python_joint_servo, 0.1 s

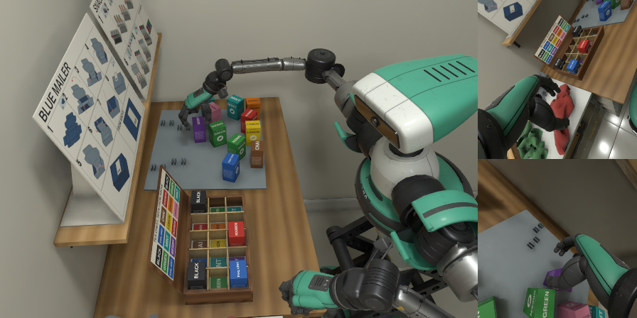R joints 118 84 -104 89 90 -56 4, 557 -490 133, 0 1 -100, 100 3 0, 55, tips 15 12 124, 24 82 125, 7 82 125, -10 40 66, -22 39 59. L joints 113 101 -74 130 112 -76 -7, 376 297 243, 0 0 -100, -77 64 0, 60, tips 15 -9 125, 24 -84 126, 6 -84 125, -10 -40 66, -21 -39 59. Torso joints 190. Base. Camera 571 683 1026, -10 -73 -68, -99 14 -1
right.servo_j([2.056, 1.465, -1.817, 1.555, 1.564, -0.970, 0.071])
right.gripper.move(0.055)
right.move_thumb(0.015, 0.012, 0.124)
right.move_index(0.024, 0.082, 0.125)
right.move_middle(0.007, 0.082, 0.125)
right.move_ring(-0.010, 0.040, 0.066)
right.move_little(-0.022, 0.039, 0.059)
left.servo_j([1.976, 1.756, -1.291, 2.272, 1.948, -1.323, -0.121])
left.gripper.move(0.060)
left.move_thumb(0.015, -0.009, 0.125)
left.move_index(0.024, -0.084, 0.126)
left.move_middle(0.006, -0.084, 0.125)
left.move_ring(-0.010, -0.040, 0.066)
left.move_little(-0.021, -0.039, 0.059)
torso.move(0.190)
base.move(0.000, 0.000, 0.000)

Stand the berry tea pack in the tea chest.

right.servo_j([2.103, 1.461, -1.888, 1.411, 1.666, -0.952, -0.103])
left.servo_j([1.974, 1.756, -1.294, 2.272, 1.946, -1.321, -0.122])
left.move_middle(0.006, -0.083, 0.125)
left.move_ring(-0.010, -0.040, 0.065)
